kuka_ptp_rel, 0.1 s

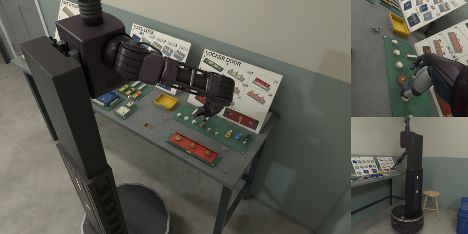R joints 63 35 -124 74 -38 4 109, 454 -120 842, -1 0 -100, 51 86 0, 21, tips 13 16 90, 14 63 91, 5 36 62, -8 34 55, -18 33 50. Torso joints 854. Base. Camera -311 -772 1803, 49 54 -68, 74 -67 0

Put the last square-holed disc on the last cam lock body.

PTP_REL {A1 -0.87, A2 -0.21, A3 0.92, A4 -0.93, A5 -0.16, A6 0.46, A7 -0.45}
GRIP(21.2)
